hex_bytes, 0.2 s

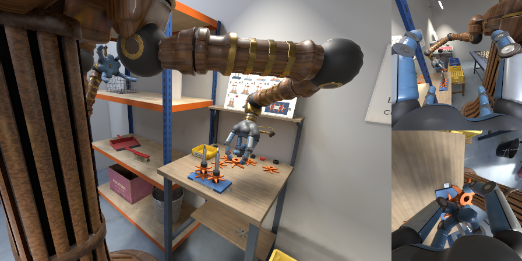R 204 339 735, -28 89 -36, -95 -31 -3, 0, tips 0 22 147, 38 -5 180, 0 34 179, 27 1 109. L -407 -55 999, 73 -5 -69, -53 -67 -52, 195, tips 0 110 179, 110 0 179, 0 -110 179, -110 0 179. Base. Camera 495, 1 28 96, 100 -4 0

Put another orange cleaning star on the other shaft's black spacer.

80F9746AF76777198BFFF800800800800800800800800800800800800800800800800800800000800800800800800800800800800800800800800800800
